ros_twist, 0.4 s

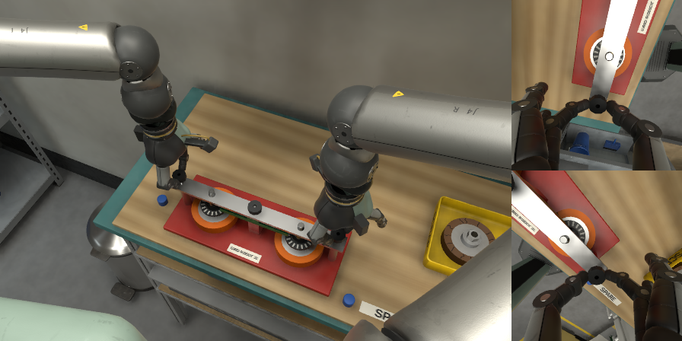R 453 -294 136, 5 -5 -100, 60 -79 8, 21, tips 0 -21 145, 23 77 145, 0 18 146, -23 78 145. L 541 25 137, 6 -1 -100, -99 12 -6, 22, tips 0 22 145, 23 -78 145, 0 -17 146, -23 -79 145. Base. Camera 80 -229 838, 57 12 -82, 16 -99 -4

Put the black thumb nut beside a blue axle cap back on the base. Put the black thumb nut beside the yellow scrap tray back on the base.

right_twist: {linear: {x: 0.000, y: -0.001, z: -0.006}, angular: {x: 0.00, y: 0.00, z: 0.00}}
right_gripper: {position: 0.007}
right_thumb: {thumb_x: 0.000, thumb_y: 0.000, thumb_z: 0.000}
right_index: {index_x: 0.000, index_y: 0.000, index_z: 0.000}
right_middle: {middle_x: 0.000, middle_y: 0.000, middle_z: 0.000}
right_ring: {ring_x: 0.000, ring_y: 0.000, ring_z: 0.000}
left_twist: {linear: {x: 0.001, y: -0.001, z: -0.006}, angular: {x: 0.00, y: 0.00, z: 0.00}}
left_gripper: {position: 0.007}
left_thumb: {thumb_x: 0.000, thumb_y: 0.000, thumb_z: 0.000}
left_index: {index_x: 0.000, index_y: 0.000, index_z: 0.000}
left_middle: {middle_x: 0.000, middle_y: 0.000, middle_z: 0.000}
left_ring: {ring_x: 0.000, ring_y: 0.000, ring_z: 0.000}
cmd_vel: {linear: {x: 0.000, y: 0.000}, angular: {z: 0.000}}
